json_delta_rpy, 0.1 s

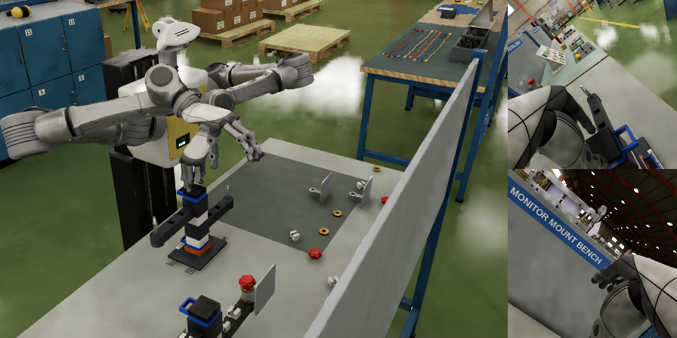R 586 -410 434, 45 -6 -89, 89 1 45, 104, tips 9 -10 133, 25 112 135, 6 113 135, -11 113 131. L 373 -299 242, 0 -2 -100, -6 100 -2, 24, tips 14 -22 136, 15 -76 137, 7 -47 80, -11 -43 71. Base. Camera 1099 -1190 940, -44 75 -50, 86 52 1

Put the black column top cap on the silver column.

{"right": {"position": {"x": -0.3, "y": 0.4, "z": 0.3}}, "left": {"position": {"x": 0.0, "y": 1.4, "z": 0.8}, "grip": 0.20, "thumb": {"thumb_x": 1.4, "thumb_y": -8.7, "thumb_z": -0.7}, "index": {"index_x": 0.8, "index_y": 1.6, "index_z": 0.3}}}
